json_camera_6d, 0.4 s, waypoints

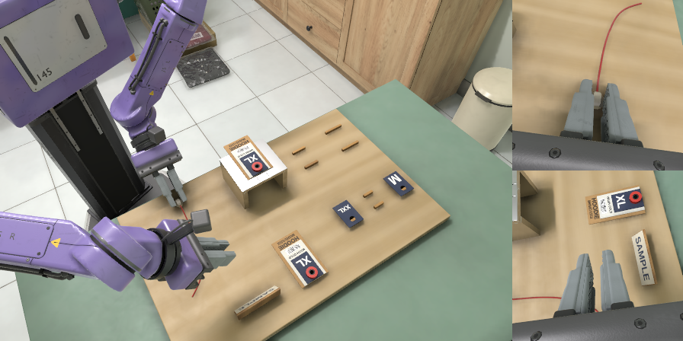R -57 139 640, 59 17 79, 52 68 -53, 13. L -171 61 820, 44 90 5, -86 43 -27, 15. Camera 1568, -5 -59 -80
{"right": {"position": [-0.057, 0.139, 0.640], "rotation": [0.623, -0.717, -0.311, 0.516, 0.676, -0.526], "gripper": 0.013}, "left": {"position": [-0.171, 0.061, 0.820], "rotation": [0.259, -0.076, -0.963, -0.862, 0.431, -0.266], "gripper": 0.015}}

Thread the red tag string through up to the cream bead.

{"right": {"position": [-0.056, 0.139, 0.640], "rotation": [0.623, -0.717, -0.311, 0.516, 0.676, -0.526], "gripper": 0.013}, "left": {"position": [-0.170, 0.046, 0.778], "rotation": [0.286, -0.020, -0.958, -0.863, 0.429, -0.267], "gripper": 0.008}}
